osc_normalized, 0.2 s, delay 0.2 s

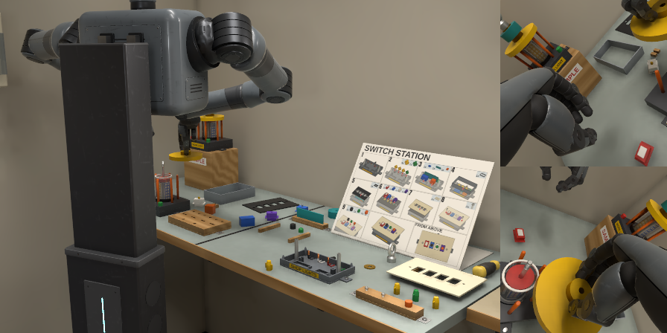R 521 179 215, -1 -1 -100, 81 58 -1, 27, tips 16 24 124, 25 68 124, 6 67 124, -14 42 57. L 578 404 218, 0 -1 -100, -74 67 -1, 17, tips 16 -30 123, 25 -64 125, 6 -63 124, -13 -40 66. Base. Camera -1152 -834 581, 89 41 -21, 42 -91 -1

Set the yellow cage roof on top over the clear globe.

[0.031, 0.071, 0.022, 0.000, 0.000, 0.000, 0.75, 0.000, 0.000, 0.000, 0.000, 0.000, 0.000, 0.000, 0.000, 0.000, 0.000, 0.000, 0.000, 0.000, 0.000, 0.000, 0.000, 0.000, 0.000, 0.64, 0.000, 0.000, 0.000, 0.000, 0.000, 0.000, 0.000, 0.000, 0.000, 0.000, 0.000, 0.000, 0.000, 0.000, 0.000]
